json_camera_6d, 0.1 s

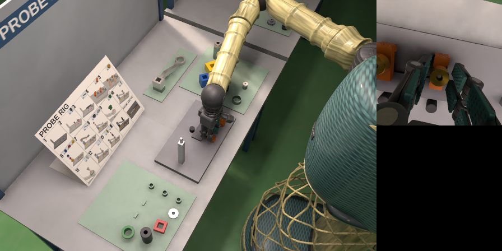R 87 28 1452, 0 56 83, -56 68 -47, 35. Base. Camera 1281, 1 -56 -83
{"arm": {"position": [0.087, 0.028, 1.452], "rotation": [0.825, 0.468, -0.316, -0.565, 0.680, -0.467], "gripper": 0.035}, "base": [0.000, 0.000, 0.000]}

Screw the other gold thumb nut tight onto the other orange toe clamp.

{"arm": {"position": [0.087, 0.028, 1.452], "rotation": [0.989, 0.120, -0.084, -0.146, 0.814, -0.562], "gripper": 0.035}, "base": [0.000, 0.000, 0.000]}
